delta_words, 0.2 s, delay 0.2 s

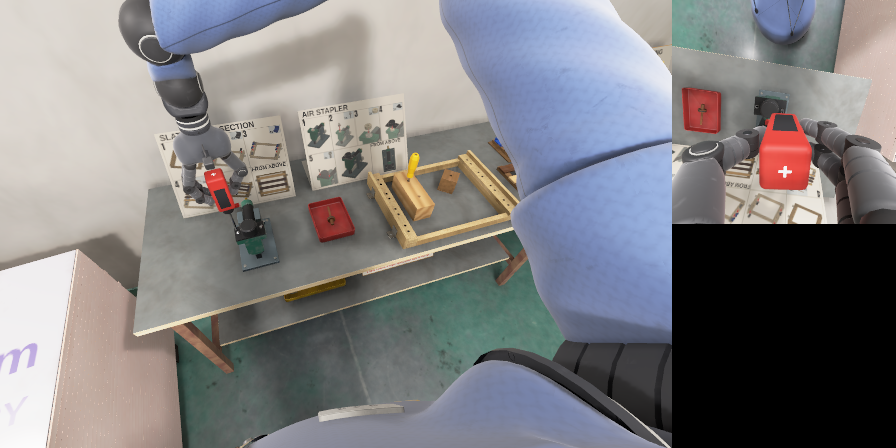R -284 523 524, -2 100 -1, -92 -2 -38, 36, tips 0 -30 176, 15 28 178, -15 28 178. Base. Head -17 51. Camera 852, 0 78 63, 100 0 0

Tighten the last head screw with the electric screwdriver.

R right 29 up 34 away 8 cw 4 close 15t500527491i500478493m500478493 B500500500
